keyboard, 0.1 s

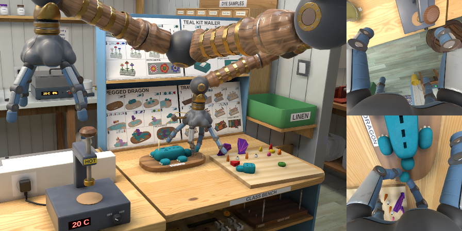R 122 567 1582, 0 100 0, 44 1 90, 26, tips 0 -23 179, 136 0 165, 0 23 179, -135 0 166. L -300 232 910, 0 100 0, 54 0 84, 195, tips 0 110 179, 110 0 179, 0 -110 179, -110 0 179. Base. Camera 1490, 1 26 97, 100 -4 0

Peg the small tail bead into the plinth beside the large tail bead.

R> f2 s1 x15
